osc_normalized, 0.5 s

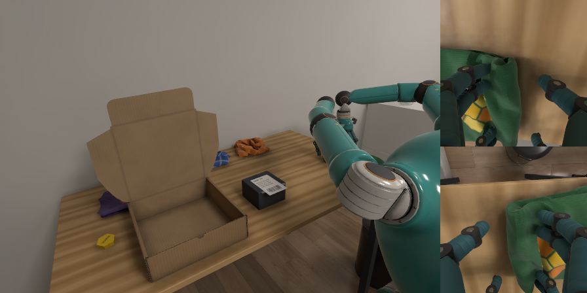R 529 -298 834, -10 2 -99, -99 2 10, 61, tips 0 -41 145, 12 38 147, -12 37 146. L 527 -180 832, -11 0 -99, 99 -4 -11, 60, tips 0 40 145, 12 -37 147, -12 -37 147. Base. Camera -165 726 1362, 82 -42 -39, -49 -87 -9

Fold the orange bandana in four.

[0.058, -0.004, 0.000, -0.006, -0.070, 0.000, 0.01, 0.000, 0.012, 0.000, 0.000, -0.006, 0.004, 0.000, 0.000, 0.000, 0.063, -0.001, 0.001, -0.007, -0.073, 0.001, 0.01, 0.000, -0.010, 0.003, 0.000, 0.000, 0.000, 0.000, 0.000, 0.000, 0.000, 0.000, 0.000]
